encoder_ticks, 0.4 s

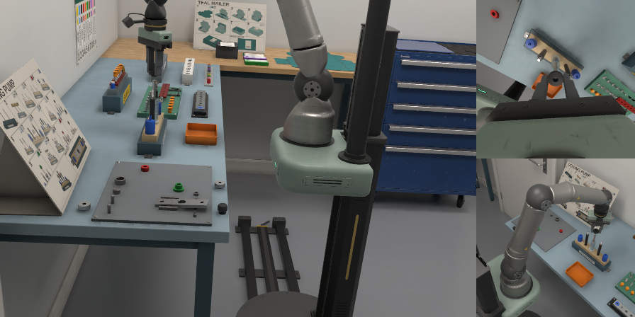R joints 14 16 2 103 -1 62 -51, 505 -97 220, 0 0 -100, 64 -77 0, 30. Torso joints 544. Base. Camera 348 1527 598, -7 -93 -37, -100 4 7
2203,2230,2073,3215,2040,2749,1466,30,544,0,0,2048

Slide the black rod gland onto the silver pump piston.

2203,2231,2073,3222,2040,2740,1466,0,544,0,0,2048
